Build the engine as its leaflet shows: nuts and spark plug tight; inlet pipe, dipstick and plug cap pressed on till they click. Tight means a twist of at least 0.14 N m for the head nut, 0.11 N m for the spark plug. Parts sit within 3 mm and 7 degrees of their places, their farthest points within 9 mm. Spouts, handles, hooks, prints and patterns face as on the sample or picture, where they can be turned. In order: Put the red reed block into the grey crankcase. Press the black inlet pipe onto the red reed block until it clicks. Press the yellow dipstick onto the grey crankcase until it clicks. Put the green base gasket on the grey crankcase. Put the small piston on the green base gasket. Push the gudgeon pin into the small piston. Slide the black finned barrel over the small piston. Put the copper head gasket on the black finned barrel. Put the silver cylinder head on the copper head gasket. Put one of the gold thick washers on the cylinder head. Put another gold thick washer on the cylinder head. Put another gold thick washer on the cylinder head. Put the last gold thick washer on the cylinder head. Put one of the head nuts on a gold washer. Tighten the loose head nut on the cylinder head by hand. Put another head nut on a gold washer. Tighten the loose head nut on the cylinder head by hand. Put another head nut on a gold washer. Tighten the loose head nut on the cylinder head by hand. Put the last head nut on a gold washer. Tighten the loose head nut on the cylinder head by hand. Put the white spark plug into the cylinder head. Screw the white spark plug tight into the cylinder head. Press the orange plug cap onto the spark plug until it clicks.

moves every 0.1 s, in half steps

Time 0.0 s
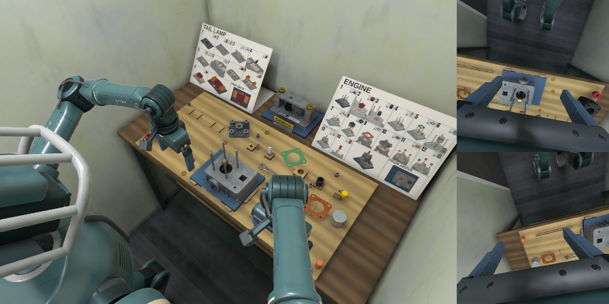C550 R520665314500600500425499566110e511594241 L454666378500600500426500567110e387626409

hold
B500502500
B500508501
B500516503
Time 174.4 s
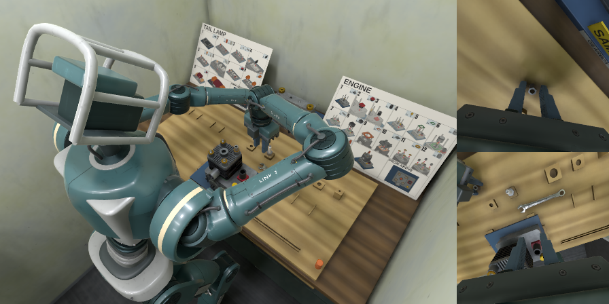C550 R519690407500600501569501427027e545616339 L518733459500600500598500480026e447660440

R619546498500458500500
R619548498499458498500
R620548499499458498500e515538484
R620546499500458500500e511534492
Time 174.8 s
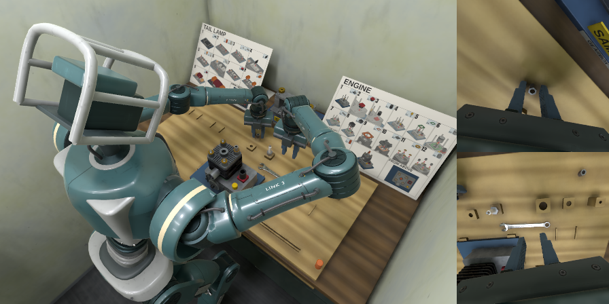C550 R544700407499600500587501451027e550625334 L518733459500600500598500480026e447660440

R620546499502458499500
R618548499502458499500
R619548500502458499500
R617546502500458500500
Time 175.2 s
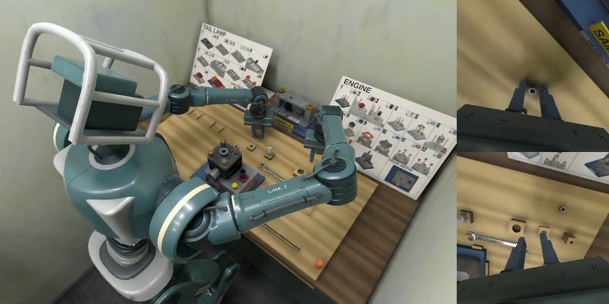C550 R569710406499600501598501478027e551634335 L518733459500600500598500480026e447660440

R609548500502456499500
R597550501502456499500
R571550503500466497500
R542542504500478497500
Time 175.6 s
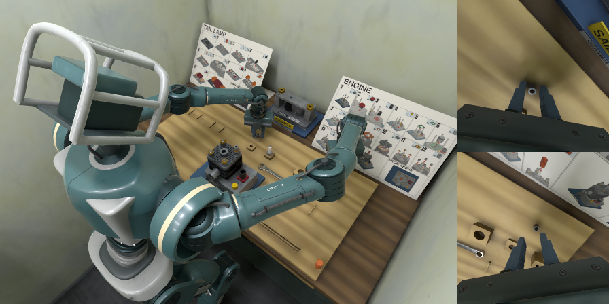C550 R587720406499600500600501504027e550644343 L518733459500600500598500480026e447660440

R518526504
hold
hold
hold
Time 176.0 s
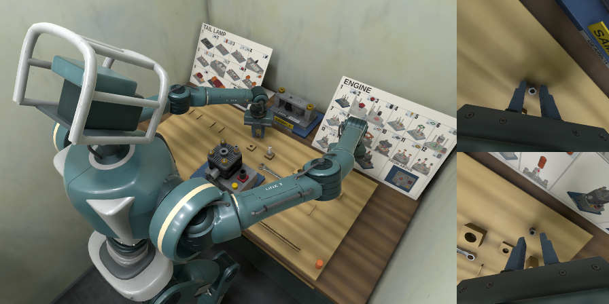C550 R588722407500600501600500507027e549647345 L518733459500600500598500480026e447660440

hold
hold
R501498502
R502498503
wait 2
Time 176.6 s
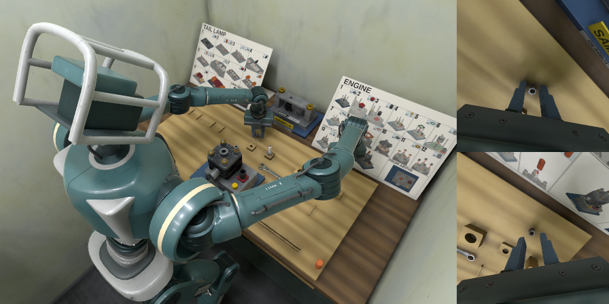C550 R588722407500600501600500507027e549647346 L518733459500600500598500480026e447660440

hold
L500500500500500500474
hold
hold
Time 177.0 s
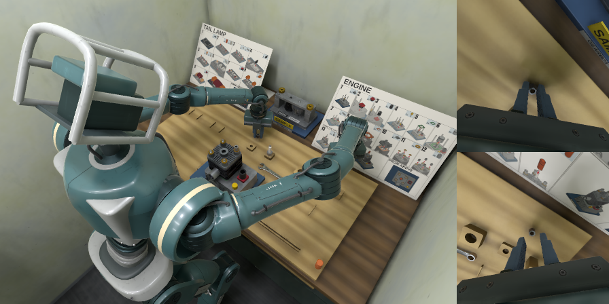C550 R588722407500600501600500507027e549647346 L518733459500600500598500480013e447660440

hold
hold
hold
L500476500
L499448498500496500500
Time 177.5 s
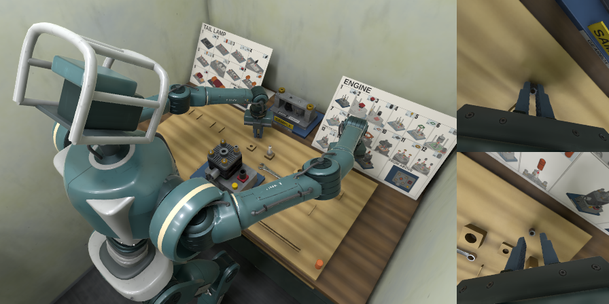C550 R588722407500600501600500507027e549647346 L518731459500600500598500480012e447659441

L493412493500490500500
L484394482498484501500
L471388464498480501500
L457398444498478501500
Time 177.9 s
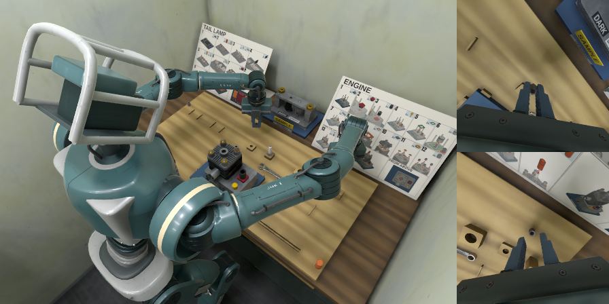C550 R588722407500600501600500507027e548647346 L515711455501600500599499490012e440648449

L444416429500478500500
L434428419498480501500e447450536
L431440414498482501500
L428444411498482501500
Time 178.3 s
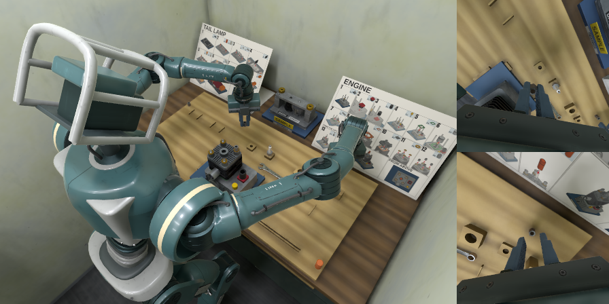C550 R588722407500600501600500507027e549647346 L503696440501600501600499504012e429638457

R500500500 L427446410498480501500
L428446411500480503500
L429446408498480501500
L429450408498480501500
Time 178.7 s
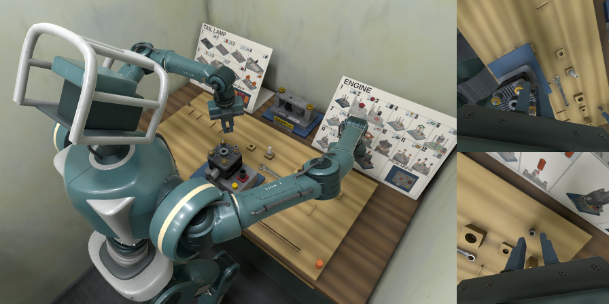C550 R588722407500600501600500507027e549647346 L488684421501600501598499518012e422630460

L432468413498478501500
L437488420498478501500
L457518444498482501500
L479536471498486501500
